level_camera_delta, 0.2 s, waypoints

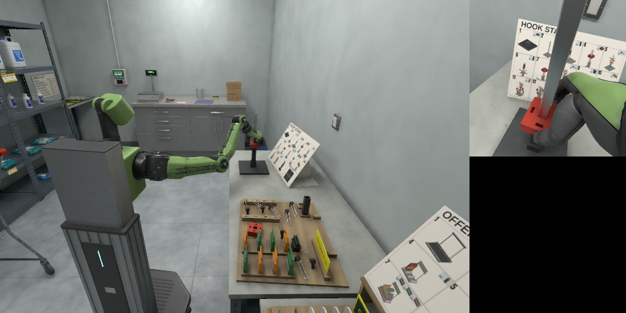R 134 549 1398, -1 92 38, 100 1 0, 52, tips 16 12 124, 23 79 125, 6 79 125, -10 43 56. Base. Camera 1579, 0 42 91, 100 -1 0

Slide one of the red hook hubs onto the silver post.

R500503500500500500486t501530494i499483497m500485496r500499500 B500500500
